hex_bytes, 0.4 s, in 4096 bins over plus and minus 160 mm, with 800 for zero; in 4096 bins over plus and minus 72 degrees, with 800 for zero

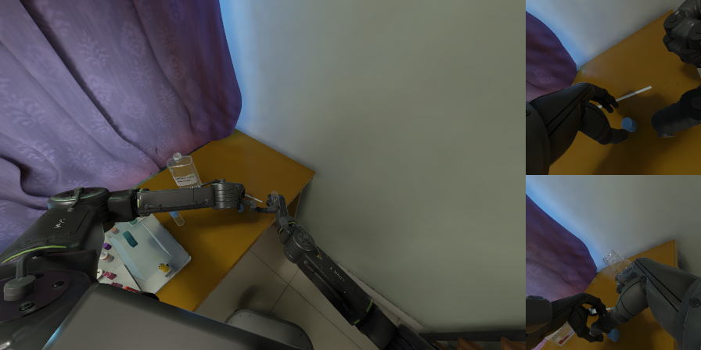R -5 531 362, -86 14 49, 50 2 87, 29, tips 13 -12 102, 14 28 52, 4 31 57, -8 27 50, -20 33 46. L -85 591 385, 0 100 0, -7 0 -100, 38, tips 12 -14 105, 20 -65 105, 5 -65 105, -9 -33 56, -18 -33 50. Base. Head 14 49. Camera 1397, 0 75 66, 100 0 0

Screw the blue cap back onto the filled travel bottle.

80080080080080080096980080080080080080080080080080080080080080080080080E8CA800800800863800800800800800800800800800800800800800800800800800800800800
